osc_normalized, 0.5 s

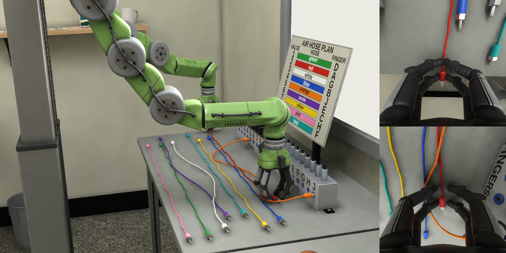R 550 -261 815, 0 -1 -100, 99 12 0, 18, tips 19 -17 147, 18 17 146, -18 16 147, -18 -16 147. L 545 470 822, 0 0 -100, -100 0 0, 0, tips 19 7 144, 18 -5 143, -18 -11 145, -18 11 145. Base. Camera 27 -1530 1429, 20 94 -28, 97 -22 -4

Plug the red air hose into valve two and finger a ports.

[0.002, -0.001, -0.002, 0.000, 0.000, 0.000, 1.00, 0.000, 0.059, -0.025, 0.000, -0.091, -0.038, 0.000, -0.096, -0.042, 0.000, 0.095, -0.043, 0.000, 0.000, 0.000, 0.000, 0.000, 0.000, 1.00, 0.000, 0.000, 0.000, 0.000, 0.000, 0.000, 0.000, 0.000, 0.000, 0.000, 0.000, 0.000, 0.000, 0.000, 0.000]
